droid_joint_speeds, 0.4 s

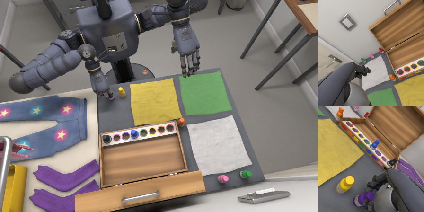R joints 105 45 -77 138 78 -99 90, 399 -121 71, 0 0 -100, 100 0 0, 13, tips 16 31 125, 24 59 125, 6 60 126, -10 40 60, -21 40 54. L joints 135 35 -88 76 95 -98 42, 541 189 334, 0 0 -100, -100 0 0, 96, tips 15 12 123, 21 -106 124, 4 -106 125, -13 -107 122, -28 -104 102. Torso joints 449. Base. Camera 907 -32 863, -39 14 -91, 37 93 -1

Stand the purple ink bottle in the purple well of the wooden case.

[0.09, -0.02, 0.09, -0.08, 0.14, -0.05, -0.06, 1.00, 0.000, 0.000, 0.000, 0.000, 0.000, 0.000, 0.000, 0.000, 0.000, 0.000, 0.002, -0.003, 0.000, 0.001, -0.003, 0.00, 0.00, 0.00, 0.00, 0.00, 0.00, 0.00, 0.00, 0.000, 0.000, 0.000, 0.000, 0.000, 0.000, 0.000, 0.000, 0.000, 0.000, 0.000, 0.000, 0.000, 0.000, 0.000, 0.000, 0.000, 0.000, 0.000]
